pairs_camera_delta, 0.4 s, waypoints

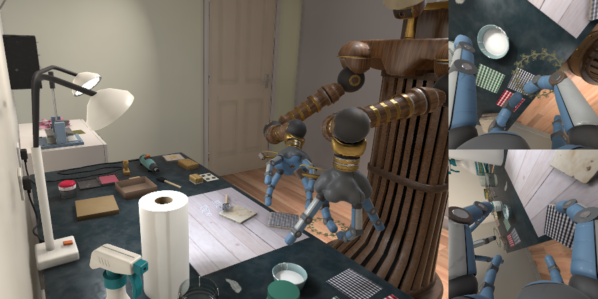R 214 145 1107, -20 78 -60, 77 50 39, 167, tips 0 -93 179, 97 1 178, 0 93 179, -93 0 179. L 284 215 848, -2 96 29, -28 -28 92, 13, tips 0 15 163, 131 0 170, 0 -17 163, -130 0 170. Camera 568, 2 -96 -28

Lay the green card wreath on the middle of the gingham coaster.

R: position x=+5 y=-8 z=-1 rotation rx=+0.0 ry=-0.2 rz=+0.0 grip=-1 thumb thumb_x=+0 thumb_y=+0 thumb_z=+0 index index_x=-3 index_y=-1 index_z=+1 middle middle_x=+0 middle_y=+0 middle_z=+0 ring ring_x=+0 ring_y=+0 ring_z=+0 | L: position x=+0 y=+0 z=+1 rotation rx=-0.1 ry=+0.0 rz=-0.1 grip=-13 thumb thumb_x=+0 thumb_y=-3 thumb_z=-2 index index_x=+1 index_y=+0 index_z=+0 middle middle_x=+0 middle_y=+6 middle_z=-4 ring ring_x=-2 ring_y=+0 ring_z=-1
